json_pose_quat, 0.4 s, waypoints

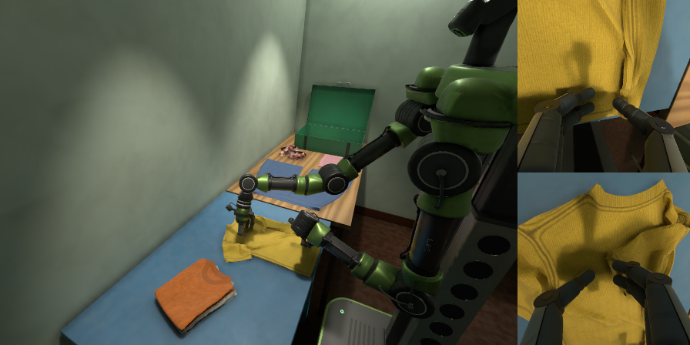R 629 83 34, 0 -25 -97, 2 -97 25, 24, tips 0 -21 145, 12 20 147, -12 20 146. L 365 16 33, 0 -33 -94, -1 -94 33, 24, tips 0 21 145, 12 -20 147, -12 -20 146. Base. Camera 246 808 742, 37 -81 -46, -90 -43 2
{"right": {"position": [0.629, 0.083, 0.034], "rotation": [0.125, 0.992, 0.009, -0.001], "gripper": 0.024, "thumb": [0.000, -0.021, 0.145], "index": [0.012, 0.020, 0.147], "middle": [-0.012, 0.020, 0.146]}, "left": {"position": [0.365, 0.016, 0.033], "rotation": [0.170, 0.985, -0.003, -0.001], "gripper": 0.024, "thumb": [0.000, 0.021, 0.145], "index": [0.012, -0.020, 0.147], "middle": [-0.012, -0.020, 0.146]}, "base": [0.000, 0.000, 0.000]}

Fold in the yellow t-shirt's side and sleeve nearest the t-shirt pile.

{"right": {"position": [0.630, 0.093, 0.036], "rotation": [0.081, 0.997, -0.010, 0.002], "thumb": [0.000, -0.022, 0.146], "index": [0.012, 0.021, 0.147]}, "left": {"position": [0.365, 0.033, 0.034], "rotation": [0.115, 0.993, -0.003, -0.004], "thumb": [0.000, 0.022, 0.145], "index": [0.012, -0.020, 0.146]}}
